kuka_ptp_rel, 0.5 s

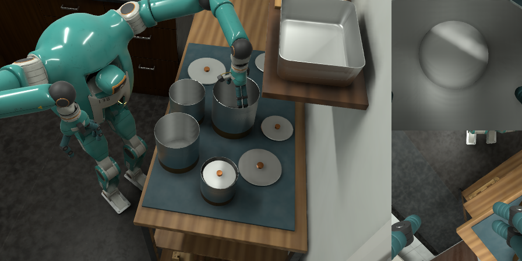R joints 125 89 -91 122 118 -90 -32, 352 -258 1112, 0 0 -100, 0 100 0, 82, tips 0 -50 146, 12 49 147, -12 49 147. L joints 106 71 -93 83 108 -86 3, 524 324 1024, -2 2 -100, -87 49 3, 126, tips 0 76 143, 12 -82 145, -12 -82 144. Torso joints 474. Base. Camera 1077 -494 2051, -42 44 -79, 73 69 0

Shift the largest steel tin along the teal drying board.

R: PTP_REL {A1 0.05, A2 0.05, A3 0.02, A4 0.12, A5 0.03, A6 -0.01, A7 0.08}
R: GRIP(82.8)
L: PTP_REL {A1 -0.01, A2 0.12, A3 0.04, A4 0.17, A5 -0.03, A6 0.01, A7 0.06}
L: SET_thumb({thumb_x 0.0, thumb_y 3.1, thumb_z -3.0})
L: SET_index({index_x 0.0, index_y 2.8, index_z 0.7})
L: SET_middle({middle_x 0.0, middle_y 8.8, middle_z 6.2})
